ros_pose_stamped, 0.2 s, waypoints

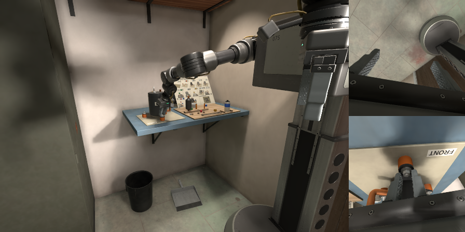R 529 -543 56, 18 -41 -89, 91 41 -1, 21. L 401 300 283, 0 0 -100, -73 -69 0, 110. Base. Camera 716 525 356, -24 -93 -28, -97 25 -3
right_pose: {position: {x: 0.5291, y: -0.5428, z: 0.0559}, orientation: {x: 0.527, y: 0.818, z: -0.128, w: 0.192}}
right_gripper: {position: 0.0209}
left_pose: {position: {x: 0.4009, y: 0.2999, z: 0.2832}, orientation: {x: 0.918, y: -0.397, z: 0.001, w: 0.002}}
left_gripper: {position: 0.1100}
base: {forward: 0.0000, left: 0.0000, turn_left: 0.000}

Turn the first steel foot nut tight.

right_pose: {position: {x: 0.5294, y: -0.5434, z: 0.0557}, orientation: {x: 0.335, y: 0.914, z: -0.078, w: 0.216}}
left_pose: {position: {x: 0.4010, y: 0.2999, z: 0.2832}, orientation: {x: 0.918, y: -0.397, z: 0.001, w: 0.002}}
